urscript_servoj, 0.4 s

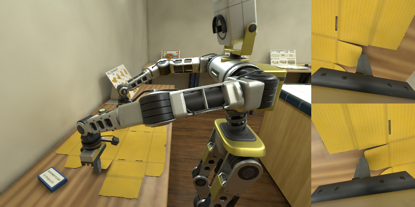R joints 86 16 -117 51 -74 66 -147, 575 -164 23, 0 0 -100, 2 100 0, 0. L joints 87 21 -120 48 -71 66 -158, 583 229 23, 0 1 -100, 2 100 1, 0. Torso joints 468. Base. Camera 302 670 517, 9 -91 -40, -100 -9 -1
servoj([1.5042, 0.2827, -2.0413, 0.8855, -1.2997, 1.1565, -2.5582]) # right
rq_move(255) # right
servoj([1.5133, 0.3701, -2.0882, 0.8332, -1.2352, 1.1506, -2.7535]) # left
rq_move(255) # left
set_torso([0.468])
set_base([0.000, 0.000, 0.0000])

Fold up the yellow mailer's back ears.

servoj([1.5501, 0.2763, -2.0172, 0.9195, -1.2830, 1.1935, -2.5292]) # right
rq_move(254) # right
servoj([1.5671, 0.3829, -2.0678, 0.8997, -1.2246, 1.1774, -2.7120]) # left
set_base([0.000, 0.000, 0.0005])
